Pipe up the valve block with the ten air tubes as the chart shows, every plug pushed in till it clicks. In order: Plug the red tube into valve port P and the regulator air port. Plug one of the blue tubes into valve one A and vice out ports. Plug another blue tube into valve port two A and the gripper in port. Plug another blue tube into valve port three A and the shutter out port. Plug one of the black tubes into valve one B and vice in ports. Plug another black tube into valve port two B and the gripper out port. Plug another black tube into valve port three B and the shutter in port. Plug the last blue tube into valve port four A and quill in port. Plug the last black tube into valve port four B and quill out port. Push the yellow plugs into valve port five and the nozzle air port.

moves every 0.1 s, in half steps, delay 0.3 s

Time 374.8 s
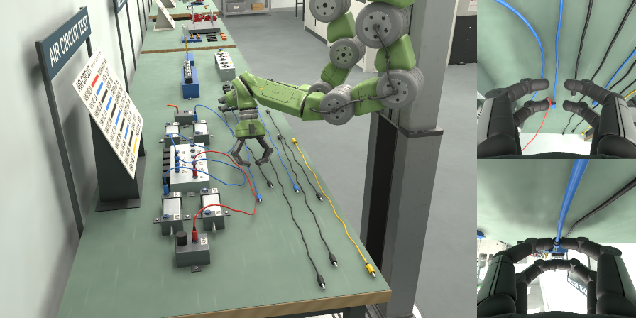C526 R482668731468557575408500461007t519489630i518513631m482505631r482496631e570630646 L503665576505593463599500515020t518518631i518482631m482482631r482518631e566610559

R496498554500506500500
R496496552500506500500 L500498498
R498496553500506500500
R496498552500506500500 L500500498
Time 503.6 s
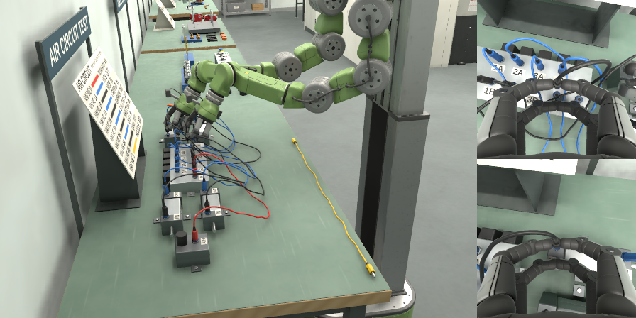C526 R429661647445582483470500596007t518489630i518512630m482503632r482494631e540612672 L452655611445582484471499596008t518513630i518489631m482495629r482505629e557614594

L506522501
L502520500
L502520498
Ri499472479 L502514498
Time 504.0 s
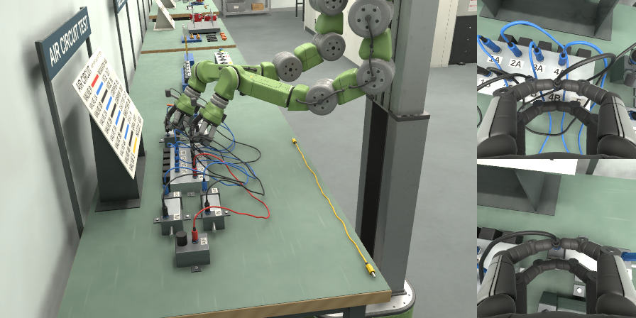C526 R429661647445582483470500596007t518489630i518512630m482503632r482494631e540612672 L455659612445582484471499596008t518513630i518489631m482495629r482505629e560616593

Ri499472479 L502510500
Ri498472479 L502508500t500490494i499517489m500513491r500486490
Ri498472479 Lt500488493i499519487m500516489r500484488
Rt501518487i498472479 Lt500486492i499522485m500518487r500481486
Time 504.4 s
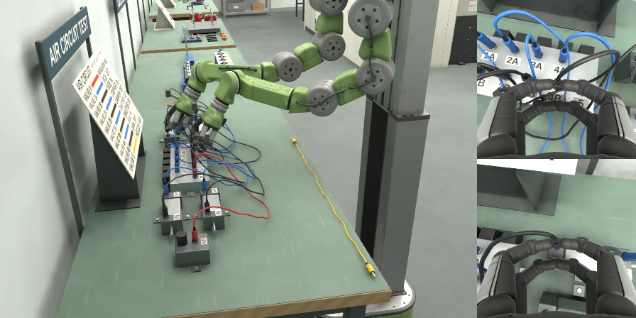C526 R429661647445582483470500596007t518489630i518512630m482503632r482494631e540612672 L455662612445582484471499596008t518513630i518489631m482495629r482505629e561616593

Ri498472479 Lt500485490i499524482m500520484r500479483
R502504500i498472479 L502506498t500482488i499527479m500524481r500476480
R502510498i498472479 L502512498i499527479
R502516498i498472479 L502518498i499527479
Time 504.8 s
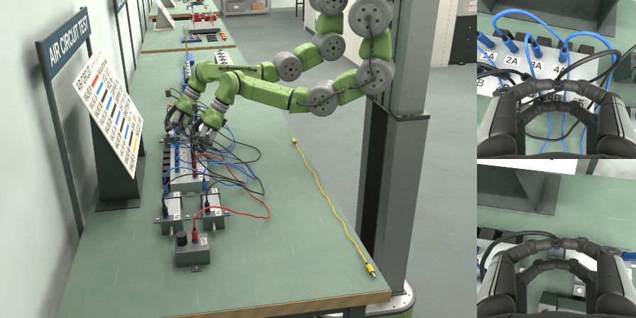C526 R429661647445582483470500596007t518489630i518512630m482503632r482494631e540612672 L455662612445582484471499596008t518512630i518489630m482495629r482505629e561617593

R500520500i498472479 L500520498i499527478
R500522500501500496500i498472479 L502524498t500481487i500529478m500525480r500475479
R502524500504500489500i498472479 L502524498502500490500
R504524501506500481500i498472479 L502526498503500482500
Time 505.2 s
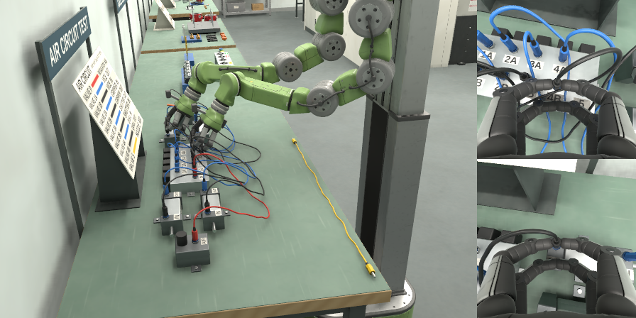C526 R429662647444581483471500596007t519489630i518512630m482503632r482494631e540612672 L455663612445582484471499596008t518512630i518489630m482495629r482505629e561617593

R504526501507500475500i498472479 L502526498506500477500
R504526501509500473500i498472480 L502522498506500477500
R504522501506500481500i498472479 L504522499503500482500
hold
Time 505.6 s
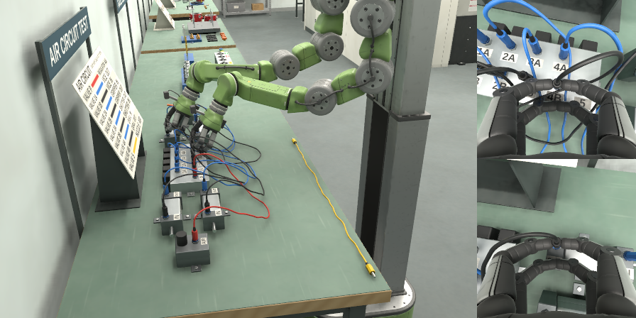C526 R429663647450585485471500596007t519489630i518512630m482503632r482494631e536610672 L455665612450585485470499596008t519512630i518489630m482495629r482505629e558616594

hold
R504514501501500496500i500472480r500529476 L504516499500500498500i500528479m500524481r500475480
R504508501500500498500t500513491i500478486m500480482r500521483 L502510498500500500500t500486492i500522486m500517488r500482487
R502504498500500500500t500503497i500492495m500498494r500504494 L502506500t500496497i500507495m500502496r500498496
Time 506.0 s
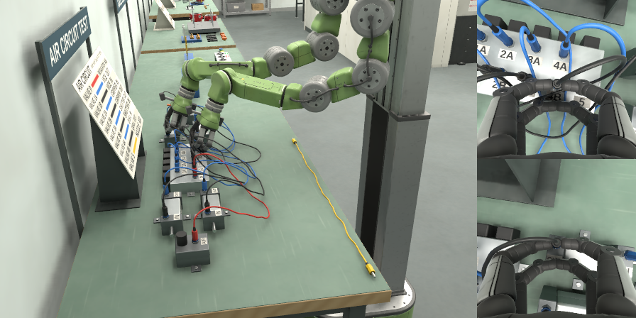C526 R429663647458590487471500596007t519489630i518513630m482503632r482494631e531606670 L456665613456589487470499595008t519512630i518488630m482495629r482505629e555613594

R502502498t500495501i500503500m500511499r500491499 L502502500t500504501i500496500m500490501r500510501
R502500498t499495501i500505501m500512500r500489500 L502500500t500505501i500495500m500488502r500511501
R502496498t499495501 L502498498i500494501r500509502
R508484499i500503501 L508486499
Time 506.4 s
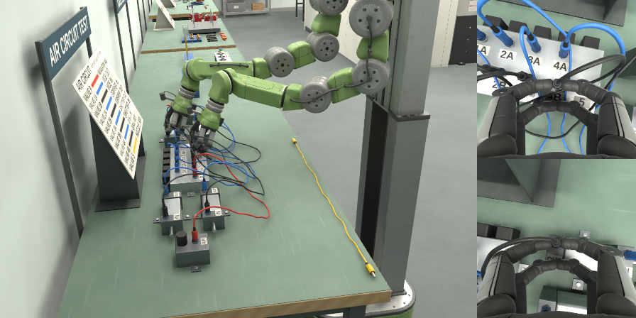C526 R430663647457589487471500596008t519488629i518512630m482505630r482494629e532607670 L456665613456589487470499595008t519512629i518488630m482494628r482506629e555614594

R516472503t500499500i500501500 L516472503i500499501
R522456504 L522456504
R521440506i500501500m500502500r500499500 L521442506i500499500m500499500r500502500
R513426505 L516428503i500500499
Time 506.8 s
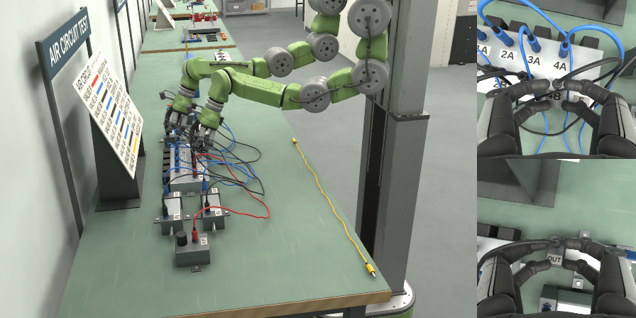C526 R430662647458590487471500596018t518483630i518517631m482516631r482484630e533606670 L456663613456589487470499595018t519517631i518483630m482484631r482516630e556613594

R506422501t500499500 L508420501t500501500i500499500m500499500
R502434500r500499500 L502434500e489482506
R502452500 L500454500e487490506
R502474500 L500476500
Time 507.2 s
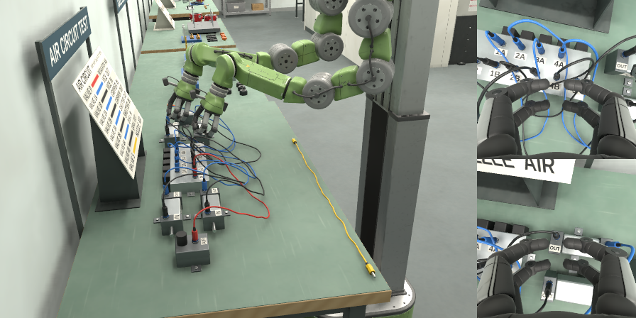C526 R434648648457589487471500596019t518483630i518518631m482518631r482483630e536604671 L460649614456589487470499596019t519517631i518482630m482483631r482518630e558611594

L502490498
hold
hold
B499500500
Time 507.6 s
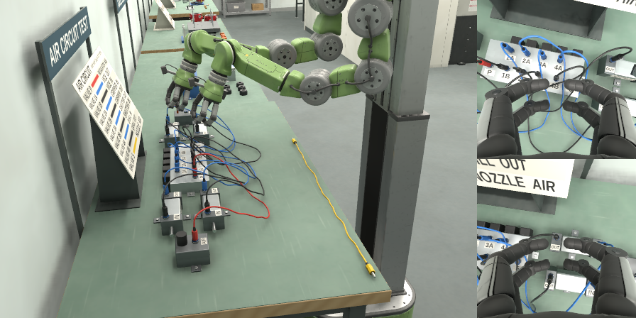C526 R433640648458590487471500596020t518482630i518518631m482518631r482482630e534599671 L460641614456589487470499595020t519518631i518482631m482482631r482518630e556608595

B491500500
B476500500
B461500501
B452500501
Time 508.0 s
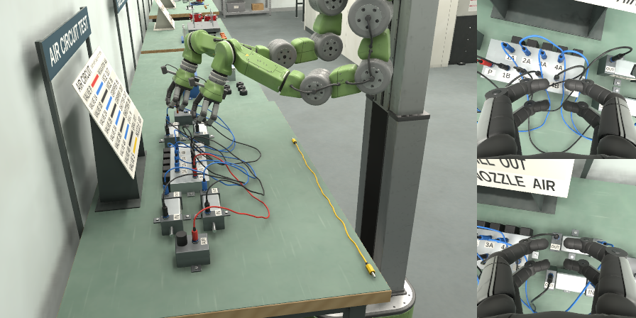C526 R434640648458590487471500596020t518482630i518518631m482518631r482482630e535599671 L460641614456589487470499595020t519518631i518482631m482482631r482518630e556608595

B451500501
B456501500
B469501500
L482510497 B486500500
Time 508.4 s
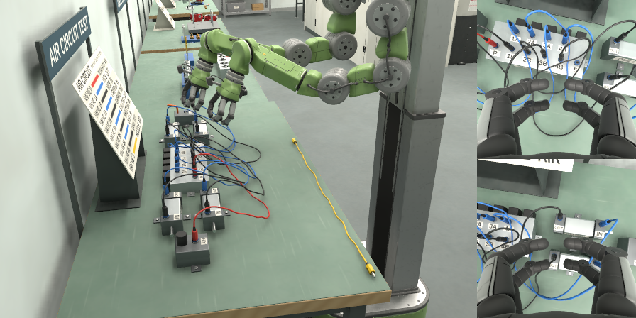C526 R451639650458590487471500596020t518482630i518518631m482518631r482482630e550600673 L477641616456589487470499595020t519518631i518482631m482482631r482518630e571608596

hold
hold
hold
hold
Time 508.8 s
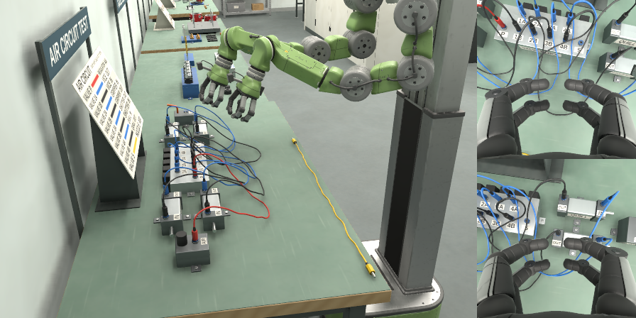C526 R464639651457589487470500596020t518482630i518518631m482518631r482482630e562599674 L490640617456589487470499595020t519518631i518482631m482482631r482518630e584608598

hold
hold
R502500498
hold
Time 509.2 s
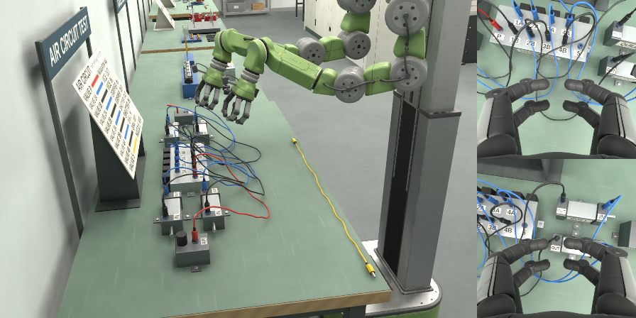C526 R461640651458590487471500596020t518482630i518518631m482518631r482482630e562599674 L487641617457589487470499595020t519518631i518482631m482482631r482518630e584608598

hold
R506502499502498498500 L512502478498506498500
R520500500504494499500 L531504451495514493500
R535504498507488497500 L547508419492522488500
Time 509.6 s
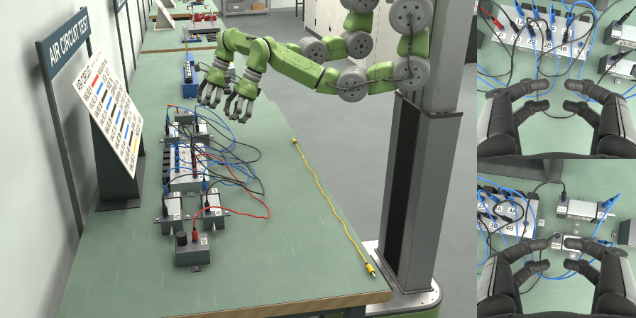C526 R462640651458590487471500596020t518482630i518518631m482518631r482482630e562599674 L488641617456589487470499595020t519518631i518482631m482482631r482518630e584608598

R545508498509482494500 L556510396490528486500
R549514497512478490500 L558514387491530484500
R552516495514476490500 L556516386489532482500
R553518498514476490500 L554518386489532482500
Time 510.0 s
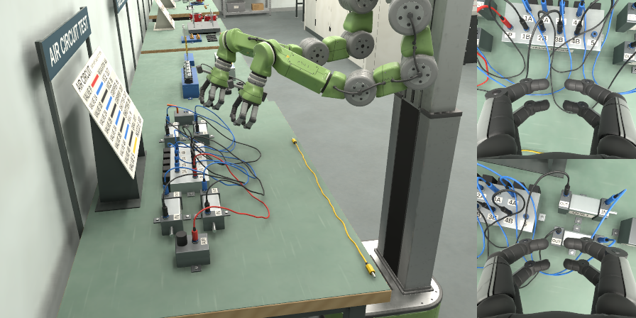C526 R466641651460591488464497593020t518482630i518518631m482518631r482482630e564600674 L495643604460591488482505598020t519518631i518482631m482482631r482518630e589609593

R553516500514478490500 L556516386489530484500
R553516500514478488500 L558516387489530484500e524510480
R555516498514476488500 L558514387487532481500e515510483
R553516498514476488500 L556516386487532481500e509508483
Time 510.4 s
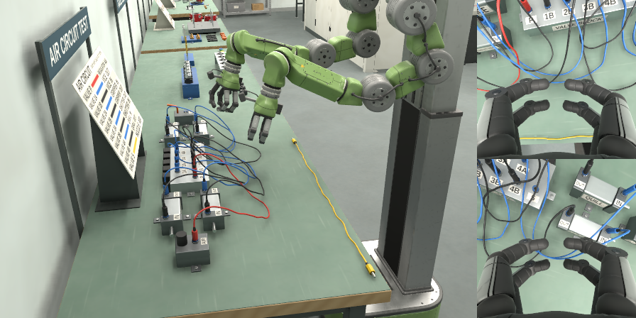C526 R477645651468594491448491585020t518482630i518518631m482518631r482482630e570601674 L507647580469595491507512599020t519518631i518482631m482482631r482518630e599611586

R553516498514476490500e509498498 L554516386489532484500e503510482
R553518498514476490500e525504498 L556516386489532484500e500506490
R553518500514476490500 L553516388487530483500
R553516500514476488500 L556516386487530481500
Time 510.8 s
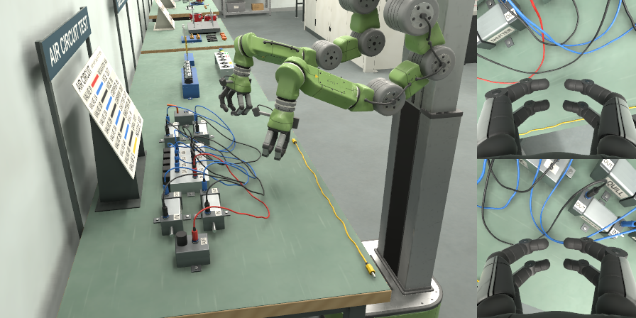C526 R489648650477597497433486573020t518482630i518518631m482518631r482482630e575603674 L519650555478597489532517593020t519518631i518482631m482482631r482518630e603613582

R553516498514478488500 L555516388487532481500
R552518495514478490500 L550514393487530483500
R551518497514476490500 L547514399488528486500
R551516499514476488500 L544512406490526486500
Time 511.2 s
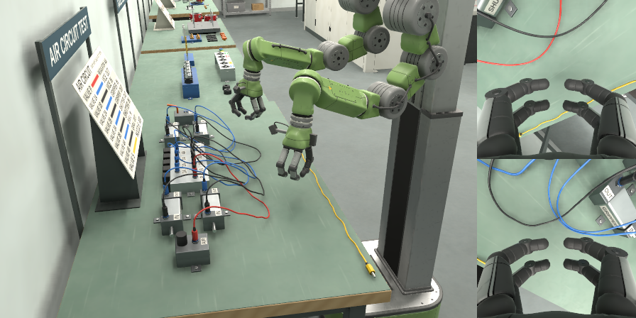C526 R501652650484599504420485558020t518482630i518518631m482518631r482482630e581604674 L532654531488598486556518581020t519518631i518482631m482482631r482518630e603615577

R551518497514476488500 L540510414488524486500
R551516497514476490500 L538510417488522488500
R551516497514478490500 L540510418490522488500
R551516497514478488500 L539510420490524488500
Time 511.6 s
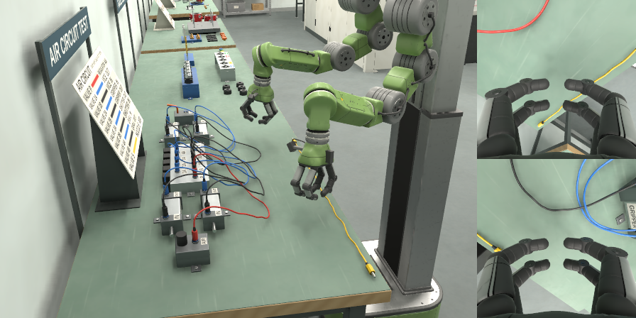C526 R512656650489599512410485541020t518482630i518518631m482518631r482482630e587605675 L542657509495598482573516566020t519518631i518482631m482482631r482518630e601616571

R553516498514476488500 L537512419490524488500
R554516496512476490500 L538512417490524488500
R552514495512478490500 L538510417490524488500
R551514497514478488500 L540510418490524488500
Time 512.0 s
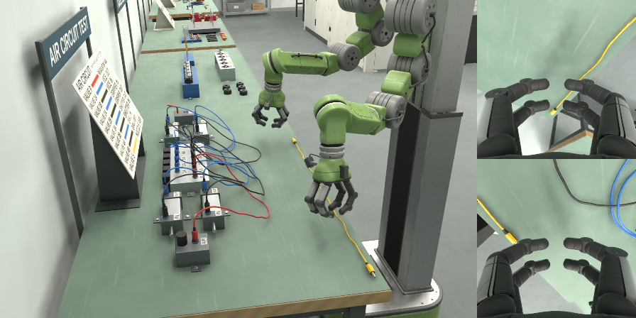C526 R523660649493597521403488523020t518482630i518518631m482518631r482482630e592605676 L550660492500597476585513551020t519518631i518482631m482482631r482518630e599618565

R551514497514476488500 L537510419488524488500
R549512497512478490500 L537510419488524488500
R543510498512482492500 L537510421490522488500
R531506498509486494500 L530508436492518490500
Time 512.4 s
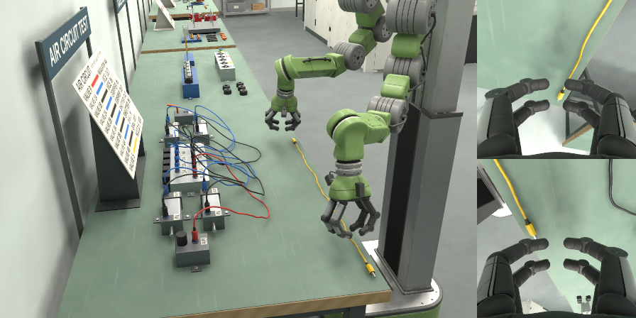C526 R534663648496595530400494505020t518482630i518518631m482518631r482482630e597605677 L559663474504595470594507535020t519518631i518482631m482482631r482518630e598618557

R520504500505492495500 L520504455493514493500
L510500477
Re502524502 Le500510498
R502500502e500526500 Le500508500
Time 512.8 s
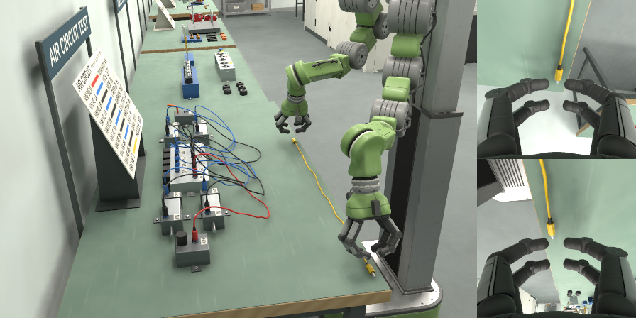C526 R541665647496593537400499492020t518482630i518518631m482518631r482482630e600605678 L566665460506594465598501521020t519518631i518482631m482482631r482518630e598617549

Re500516500
hold
hold
L502498500
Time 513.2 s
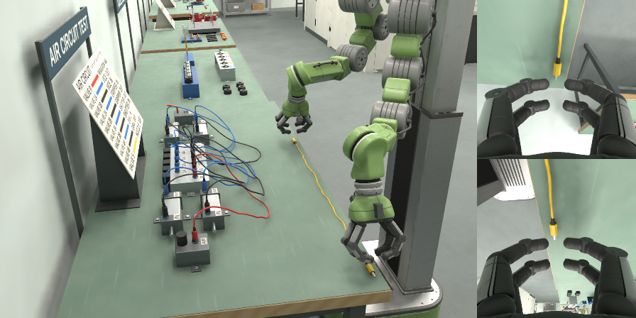C526 R543665647497593537400500491020t518482630i518518631m482518631r482482630e600607678 L567666456507593463598500518020t519518631i518482631m482482631r482518630e598618547

hold
hold
hold
hold
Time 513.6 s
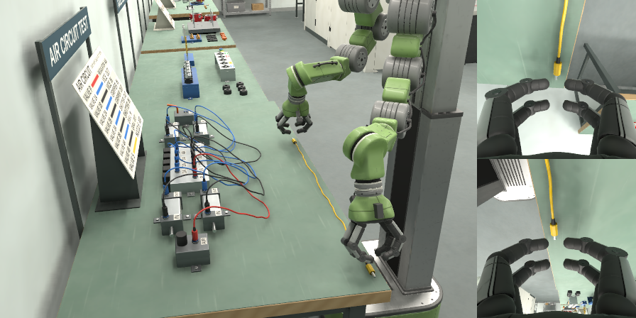C526 R543665647497593537400500491020t518482630i518518631m482518631r482482630e600607678 L567666456507593463598500518020t519518631i518482631m482482631r482518630e597618547

hold
R501500504 L501496504
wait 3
R502502500506498501500 L502500502492500499500
R504504501514498503500 L502502502486502499500
R504506501522498502500 L503506507478502498500
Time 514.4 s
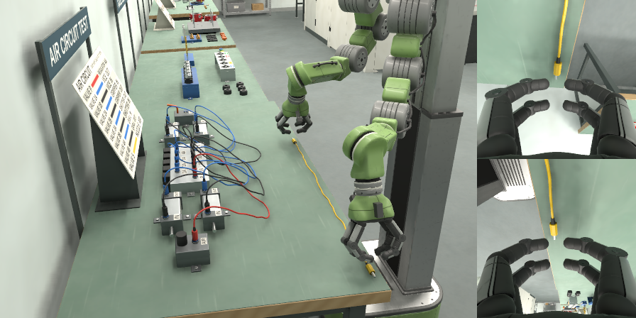C526 R543665648497593537400500491020t518482630i518518631m482518631r482482630e600608678 L567665457507593463598500518020t519518631i518482631m482482631r482518630e598618547

R504506499530500503500 L503506507470504497500
R504508499534498504500 L501508508464504495500
R504508499534498504500 L501508508465502493500
R504508499532498504500 L501508508465504493500
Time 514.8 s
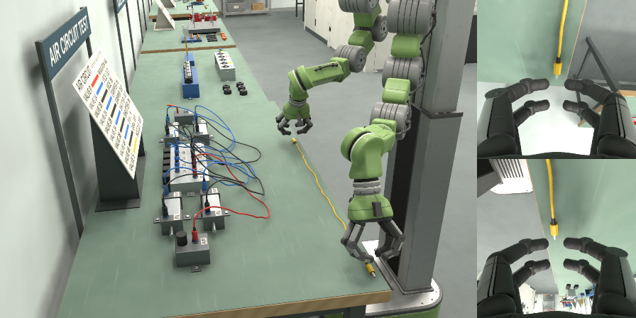C526 R543666648496590544400500490020t518482630i518518631m482518631r482482630e598607676 L567666456507590457598500517020t519518631i518482631m482482631r482518630e599621552

R505510497532498504500 L501510506464504495500
R505512497532498504500 L503512507466504496500
R504514499530498503500 L501514508468504496500
R502518500520498502500 L501518508478502498500
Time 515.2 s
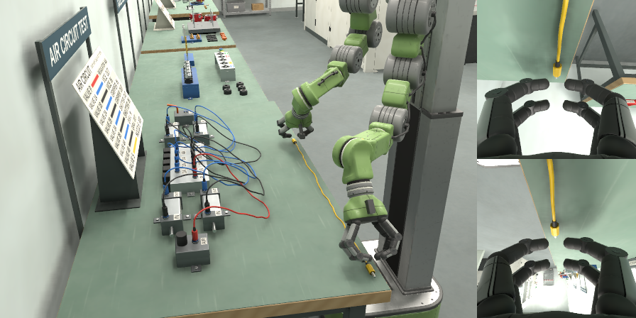C526 R543667648493576565401500489020t518482630i518518631m482518631r482482630e593605667 L567667457510576436599500515020t519518631i518482631m482482631r482518630e603627563

R502520500t500503500i500497500m500497500r500503500 L501520506t500497500i500503500m500503500r500497500
R502516500t500505500i500495500m500495500r500505500 L502514502496500499500t500494500i500505500m500505500r500495500
R502510502i500495500m500495500 L502508502i500505500m500505500
R502504502500500502500t500503500i500495500m500495500r500505500 L504504503i500505500m500505500r500495500
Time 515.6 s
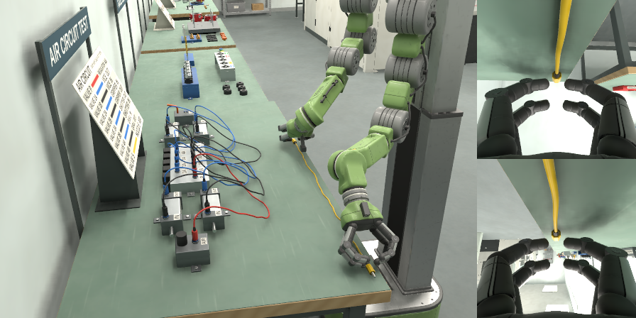C526 R544670647490558581401500487020t518482630i518518631m482518631r482482630e588605657 L567671458510559420599500512020t519518631i518482631m482482631r482518630e606631570

R504502503t500500501i500495500m500495500r500505500 Lt500502500i500503500m500505500r500495500
Rt500498500i500500499m500495500r500505500 L504504503500500500500i500500499m500505500r500495500
Rm500495500r500505500 Lm500505500r500495500
Ri500501500m500495500r500505500 Lm500505499r500495500
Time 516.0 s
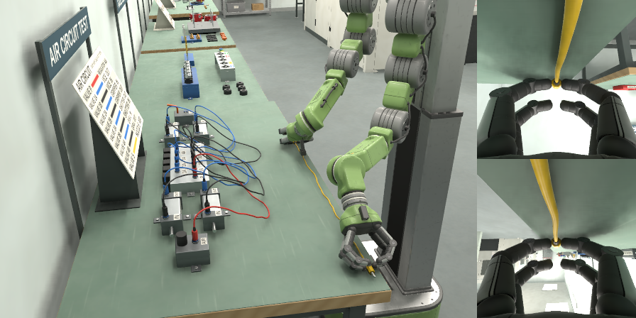C526 R543673647490558581401500487011t518486630i518514631m482513631r482486630e588606656 L566673458510557418599500512011t519513631i518486631m482487631r482514630e606632571

Rt500500501i500499500m500499499r500501500 Lt500500501i500501500m500501500r500499500
Rt500507497i500489495m500490493r500509494 Lt500493497i500512494m500510493r500491493
Rt500514492i500479487m500481485r500519485 Lt500486492i500521486m500519485r500481485
Rt500518487i500474480m500476479r500524479 L502502502t500482488i500526481m500524479r500476480
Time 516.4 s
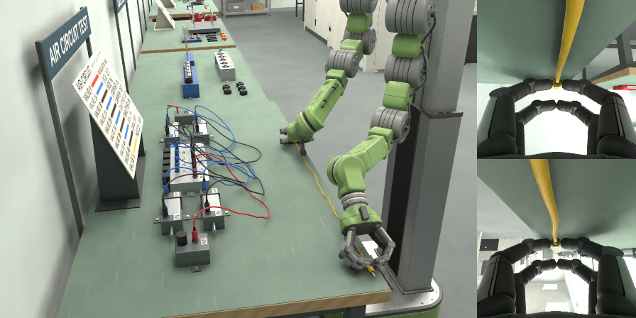C526 R544673647489557581401499487012t518486630i518513630m482507631r482493631e588607656 L566673458510557418599500512012t519514630i518486630m482493631r482507631e606632571

Rt500517488i500475481m500476480r500524480 Lm500523481
R500494502t500518488i500474481m500476481r500524481 L501494504t499482488i500526481m500524480r500476481
R500486500 L501488506m500524481
R502480500t500517489i500475482m500478483r500522483 L501480504t499484490i500525483m500523483r500478484
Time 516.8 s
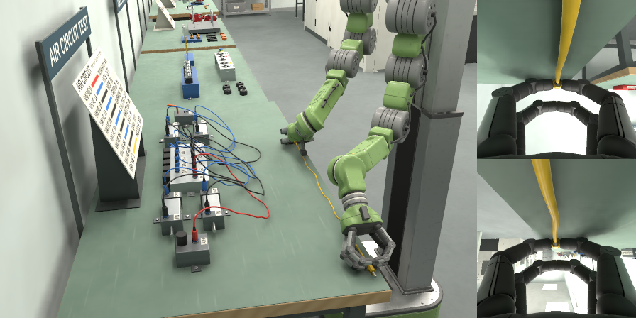C526 R544673647489557581401499487008t518488629i518511629m482505628r482495629e588607656 L567673458510557418599500512008t519512629i518489629m482495629r482505628e606632571

R504480501t501513492i500479487m500482488r500518488 L501478504t501487492i500520487m500518488r500483488
R504486501t501509495i500485491m500487492r500513492 L502482502t501491495i500515491m500513492r500488492
R502490500t501508495i500486492m500489493r500511493 L502490502t501492495i500513492m500511493r500489493
L502494502
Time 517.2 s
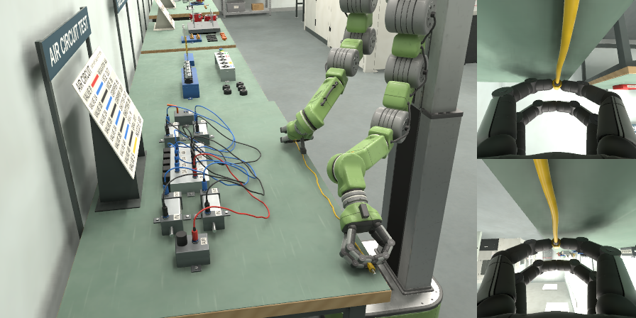C526 R544671647489557581401499487007t518488630i518512630m482505629r482494629e588605657 L567671458510557419599500512008t517512630i518488630m482495629r482505629e607632571

hold
hold
R500492500 L501488508
R500486500 L494478519502498502500
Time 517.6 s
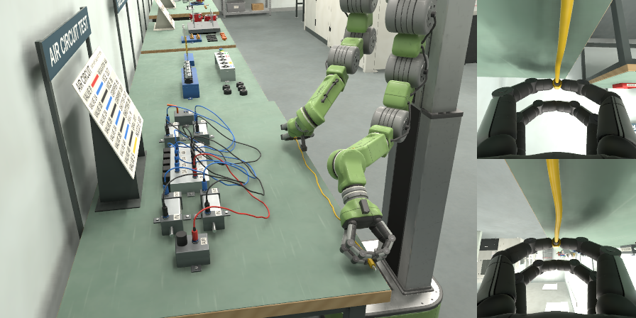C526 R544668647489557581401499487007t519488630i518512630m482505629r482494629e588603656 L567669458510557418599500512008t519512630i518488630m482495629r482505629e607631571

R488482508493504503500 L474474550508490512500
R474482520489508506500 L452474583512482521500
R453482532480514511500 L440474605516478525500t500491495i500515492m500513492r500487493
R439484544475516514500 L435478612518476526500t500489493i500517489m500516489r500485490
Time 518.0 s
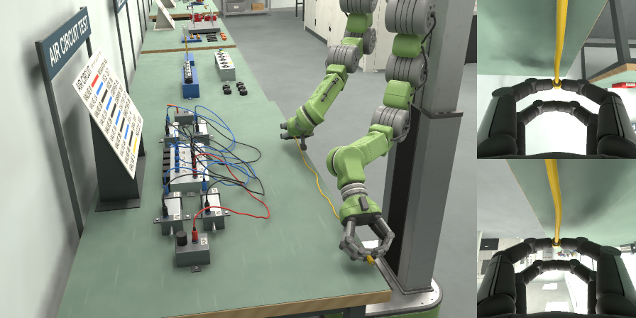C526 R543667646489557581401499487007t519488630i518512630m482505629r482494629e588602656 L566666460510558419599500513008t519512630i518488630m482495629r482505629e607631572

R432486548473518515500t499509495i500485491m500487492r500513492 L435480612520474526500t500487492i500520487m500518487r500482488
R432486550473518515500t499511494i500482489m500485490r500516490 L435480610520474526500t499486490i500522484m500520484r500480485
R432484548473516515500t499513492i500480486m500482487r500518487 L437480608520476526500t499484489i500525482m500522482r500478483
R434486547472516517500t500514490i500477484m500480485r500520485 L437480610520476526500t500482488i500527480m500524480r500476481
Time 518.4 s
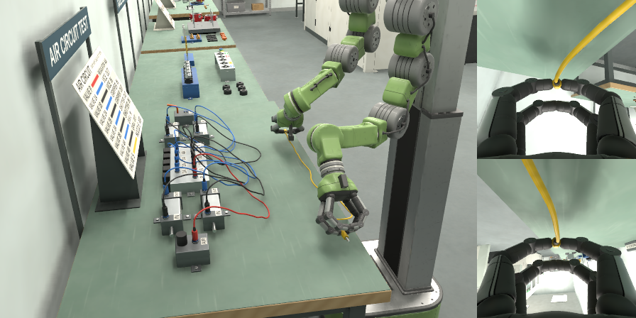C526 R534664652493567574400492497007t519488630i518512630m482505629r482494629e588604663 L554662480511567427595515528008t519512630i518488630m482495629r482505629e606630575

R432486547472516517500t500516489i500475482m500478483r500522483 L437480610520476526500
R432486548472518517500t501517488i500473479m500476481r500525480 L435480612520474526500t501483487i500527479
R432486547472518517500 L435482612520474526500t500483487
R430488546470516517500 L433482612520476526500
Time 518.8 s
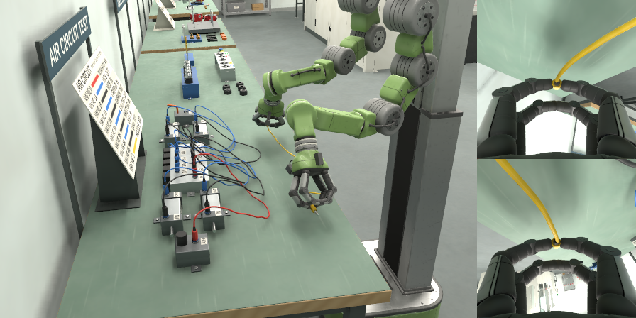C526 R519661662494581559403482514007t518488630i518512630m482505629r482494629e586607669 L539658504509578438584528547007t518512630i518488630m482495629r482505629e601627577

R430488546470516517500 L435482610520476526500
R433488545472518517500 L435480610520476526500
R433488545472518517500 L435480610520476526500
R431488544472518517500 L435482610519476528500
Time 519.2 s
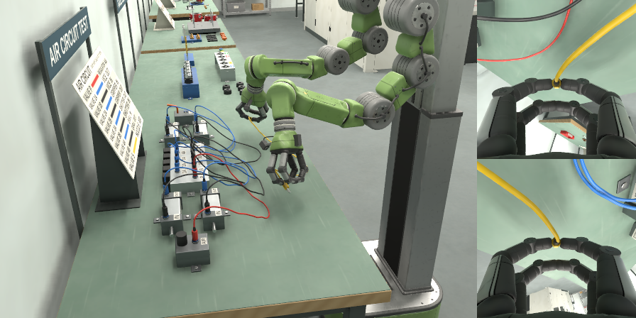C526 R504659671491590542408476531007t519488630i518512630m482505629r482494629e581607673 L525655528503586449567536565007t519511630i518488631m482495629r482505629e595622579

R431488542470518517500 L435482610517476528500
R431488542470516517500 L435482610518476526500
R431488542472516517500 L435482612520478526500
R432488540472518517500 L435482610520478526500
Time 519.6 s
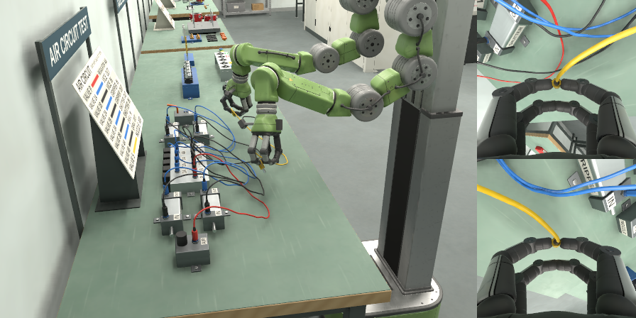C526 R488657680485596524417475549007t520488630i518512630m482505629r482494629e573606678 L510651552493592460547538580007t519511630i518488631m482495629r482505629e588617582

R434490541473518515500 L435480610519478528500
R434490539473516515500 L435480608519478528500
R439490535475516516500 L435482608518476526500
R443490532477516514500 L433482608518476526500
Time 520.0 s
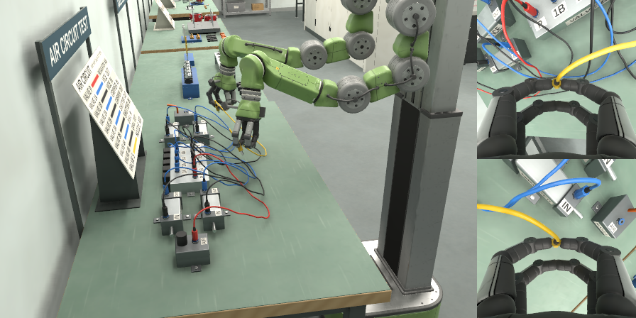C526 R472655689476597506427478564007t520488630i518512630m482505629r482494629e564604684 L495648576482594470526534590007t519511630i518488631m482495629r482505629e580612588

R446490531477514514500 L433480610519478528500
R446490529477514514500 L435482608519478528500
R446490529477514514500 L439486601517478528500
R444490526477514514500t499517488i501473479 L445496588516480525500
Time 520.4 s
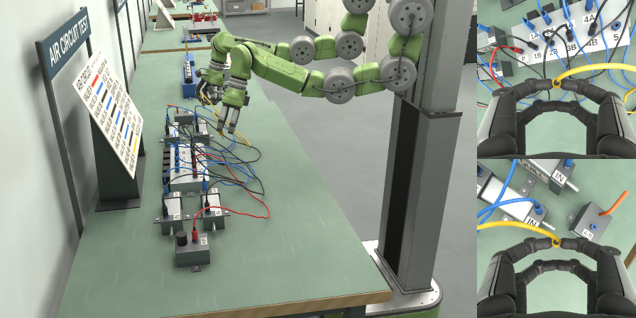C526 R458653697467594492437484576007t520488630i518512630m482505629r482494629e556600690 L480644599469592476503526597007t519511630i518488631m482495629r482505629e572607596

R446490527477514514500i501473479 L459526568516480525500
R451490525479514512500i501473479 L474554544516482525500t499482487i500528478m500526479r500475480
R464490518484510509500i501473479 L488560520512486521500
R478492508491506506500t499519487i500472479m500475480r500525480 L497546506510490514500
